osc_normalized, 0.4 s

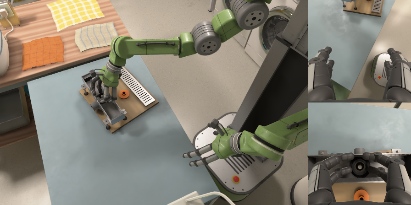R 613 -413 86, 58 -1 -82, -1 -100 0, 17, tips 18 -19 130, 18 14 131, -18 26 130, -18 -26 130. L 432 16 162, 19 -57 -80, -96 -27 -4, 126, tips 18 74 147, 18 -74 147, -18 -74 147, -18 74 147. Base. Camera 761 211 916, -32 -47 -82, -82 57 0

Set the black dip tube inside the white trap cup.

[0.000, 0.000, 0.000, 0.000, 0.000, 0.000, 0.05, 0.000, -0.061, 0.005, 0.000, 0.077, -0.008, 0.000, 0.006, -0.001, 0.000, -0.009, 0.001, 0.000, 0.000, 0.000, 0.000, 0.000, 0.000, -1.00, 0.000, 0.000, 0.000, 0.000, 0.000, 0.000, 0.000, 0.000, 0.000, 0.000, 0.000, 0.000, 0.000, 0.000, 0.000]
